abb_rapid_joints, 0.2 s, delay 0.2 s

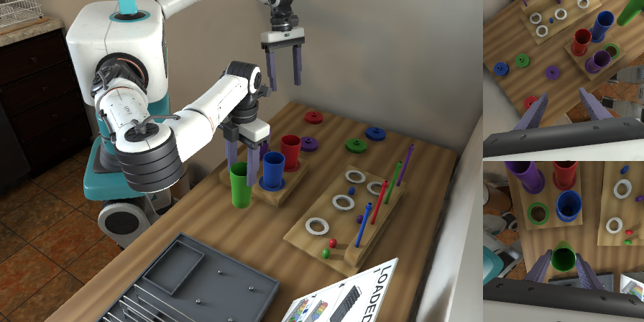R joints 122 76 -115 136 -80 89 24, 309 -295 992, 0 0 -100, 55 -83 0, 59. L joints 107 28 -98 89 -72 76 -12, 508 54 1049, 8 -25 -97, -95 -31 0, 80. Torso joints 385. Base. Camera 194 -978 1578, 13 77 -62, 99 -16 1
T_ROB_R: MoveAbsJ [122.4,76.3,-115.2,135.5,-80.2,89.1,23.8], vmax, fine, tool0;
T_ROB_R: g_MoveTo 58.8;
T_ROB_L: MoveAbsJ [107.3,27.9,-97.9,89.0,-71.6,75.9,-12.5], vmax, fine, tool0;
T_ROB_L: g_MoveTo 79.8;
Set_torso [384.6];
Set_base [0.0,0.0,0.0];

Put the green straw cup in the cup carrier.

T_ROB_R: MoveAbsJ [122.5,64.9,-110.9,133.9,-74.3,87.1,33.0], vmax, fine, tool0;
T_ROB_R: g_MoveTo 48.8;
